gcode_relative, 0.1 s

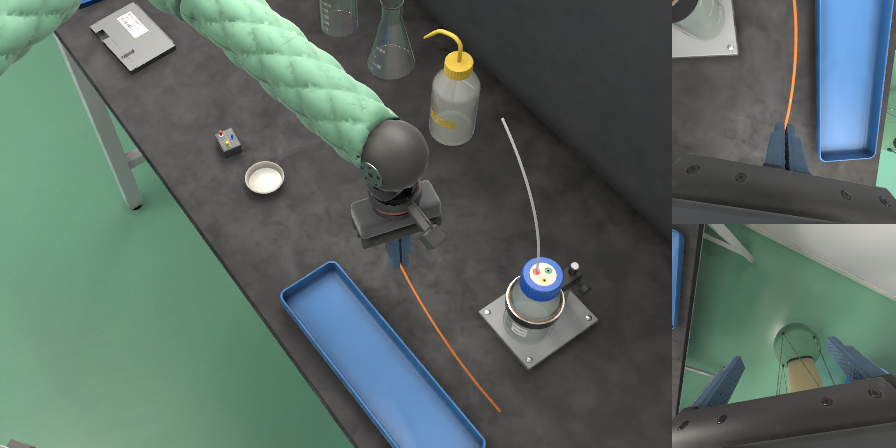R 542 27 1190, 0 0 -100, 0 -100 0, 110. L 729 576 894, 9 -11 -99, -78 -62 -1, 2. Camera 901 -39 2007, -21 49 -85, 94 34 -4

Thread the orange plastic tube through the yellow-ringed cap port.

T1 G91 G1 X-0.1 Y0.3 Z0.0
T2 G91 G1 X3.0 Y-2.0 Z14.4 A-2.3 B-2.2 C2.7 S2.5
